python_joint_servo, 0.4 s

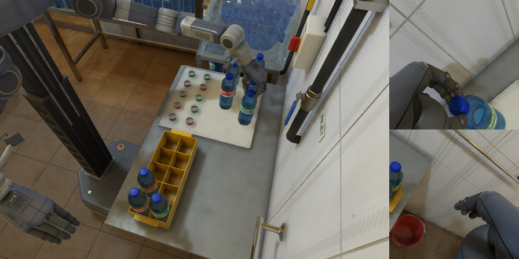R joints 88 63 -50 109 69 -97 2, 401 -429 358, 0 0 -100, 100 0 0, 96, tips 15 -12 123, 21 106 124, 4 106 125, -13 107 122, -28 104 102. L joints 31 68 -58 51 47 -62 9, 711 276 223, 0 0 -100, -100 4 0, 21, tips 16 -28 124, 25 -65 126, 6 -63 125, -9 -41 60, -21 -40 54. Torso joints 729. Base. Camera 790 -457 995, -23 51 -83, 92 40 -1
right.servo_j([1.543, 1.106, -0.865, 1.897, 1.208, -1.690, 0.032])
right.gripper.move(0.096)
right.move_thumb(0.015, -0.012, 0.123)
right.move_index(0.021, 0.106, 0.124)
right.move_middle(0.004, 0.106, 0.125)
right.move_ring(-0.013, 0.107, 0.122)
right.move_little(-0.028, 0.104, 0.102)
left.servo_j([0.540, 1.186, -1.007, 0.882, 0.823, -1.074, 0.155])
left.gripper.move(0.021)
left.move_thumb(0.016, -0.028, 0.124)
left.move_index(0.025, -0.065, 0.126)
left.move_middle(0.006, -0.063, 0.125)
left.move_ring(-0.009, -0.041, 0.060)
left.move_little(-0.021, -0.040, 0.054)
torso.move(0.729)
base.move(0.000, 0.000, 0.000)

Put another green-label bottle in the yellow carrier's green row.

right.servo_j([1.544, 1.106, -0.864, 1.897, 1.209, -1.691, 0.031])
left.servo_j([0.537, 1.291, -0.991, 0.988, 0.879, -1.224, 0.193])
left.gripper.move(0.006)
left.move_thumb(0.018, -0.055, 0.114)
left.move_index(0.021, -0.049, 0.120)
left.move_middle(0.005, -0.051, 0.120)
left.move_ring(-0.010, -0.042, 0.057)
left.move_little(-0.021, -0.041, 0.051)
